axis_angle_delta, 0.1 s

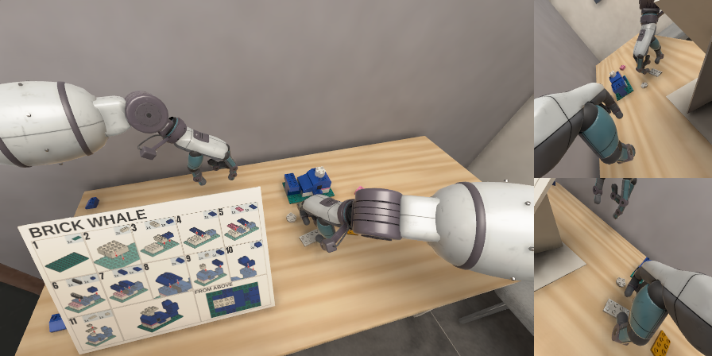R 571 -52 35, -1 0 -100, 80 60 0, 22, tips 24 28 133, 25 88 135, 8 54 93. L 643 245 123, 2 0 -100, -42 91 -1, 41, tips 21 -16 153, 22 -100 154, 9 -55 93. Base. Head 11 46. Camera 226 15 595, 68 13 -72, 19 -98 0

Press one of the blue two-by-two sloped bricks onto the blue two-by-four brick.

right position: -0.1 0.0 0.0; rotation: -0.90 0.42 -0.07 0.1; thumb: 0.0 0.0 0.0; index: 0.0 0.0 0.1; middle: -0.1 0.0 0.0
left position: -3.1 5.9 -0.1; rotation: 0.18 0.95 -0.26 0.5; gripper: 4.1; thumb: 0.0 0.0 0.0; index: -0.1 0.0 0.0; middle: 0.0 0.0 -0.1
base: 0.0 0.0 0.0
head: -0.1 0.1
